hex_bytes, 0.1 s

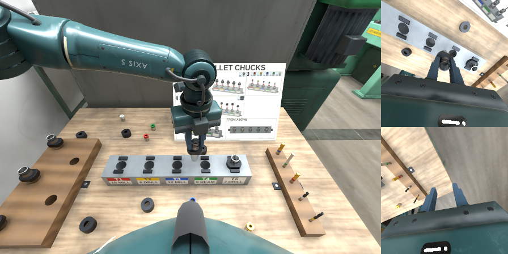R 479 339 169, 1 100 0, 97 -1 -25, 39. L 13 341 289, 0 100 -1, 97 0 26, 24. Base. Head 0 44. Camera 507, 0 69 72, 100 0 0

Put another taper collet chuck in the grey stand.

800800800800800800A617D486E828800800800E16800800800800800
